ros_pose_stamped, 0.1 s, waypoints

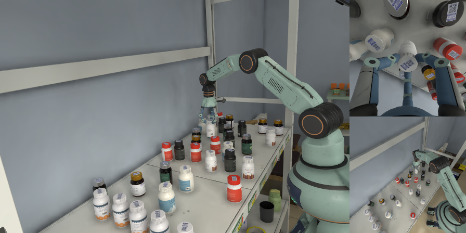R 388 -483 149, 0 0 -100, 36 93 0, 37, tips 0 -27 146, 23 13 146, -23 14 146. Base. Camera 429 973 601, 11 -96 -27, -99 -9 -8
pose: {position: {x: 0.3876, y: -0.4826, z: 0.1492}, orientation: {x: -0.185, y: -0.983, z: 0.000, w: 0.001}}
gripper: {position: 0.0368}
thumb: {thumb_x: 0.0000, thumb_y: -0.0266, thumb_z: 0.1458}
index: {index_x: 0.0225, index_y: 0.0132, index_z: 0.1456}
middle: {middle_x: -0.0229, middle_y: 0.0135, middle_z: 0.1459}
base: {forward: 0.0000, left: 0.0000, turn_left: 0.000}

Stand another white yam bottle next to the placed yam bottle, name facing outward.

pose: {position: {x: 0.3615, y: -0.4817, z: 0.1970}, orientation: {x: -0.366, y: -0.931, z: 0.000, w: 0.001}}
gripper: {position: 0.0218}
thumb: {thumb_x: 0.0000, thumb_y: -0.0089, thumb_z: 0.1384}
index: {index_x: 0.0044, index_y: 0.0014, index_z: 0.1365}
middle: {middle_x: -0.0039, middle_y: -0.0005, middle_z: 0.1368}
base: {forward: 0.0002, left: 0.0004, turn_left: 0.000}
